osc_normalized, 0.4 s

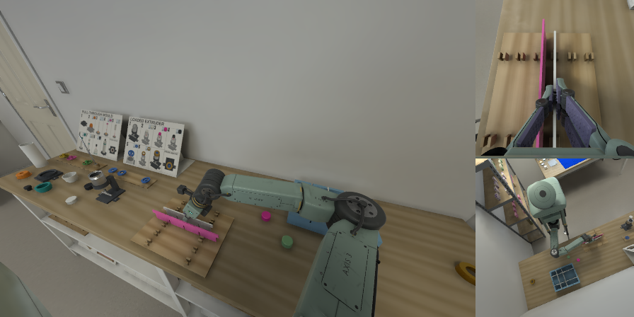R 501 402 853, -6 53 -85, 99 11 0, 3. Base. Camera 236 42 1369, 75 40 -53, 47 -88 0

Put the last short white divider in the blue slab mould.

[0.077, -0.109, 0.407, 0.003, 0.000, -0.098, 1.00, 0.000, 0.000, 0.000]
